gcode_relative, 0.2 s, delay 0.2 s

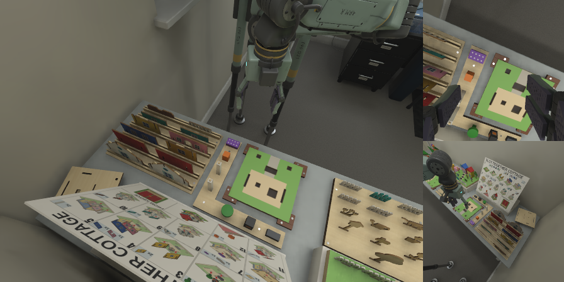R 618 88 224, -1 0 -100, -38 93 0, 76. Base. Camera 1011 146 621, -50 -24 -83, -43 90 -1

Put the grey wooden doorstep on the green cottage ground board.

G91 G1 X30.7 Y20.8 Z-20.7 A-0.3 B-0.3 C8.5 S33.6
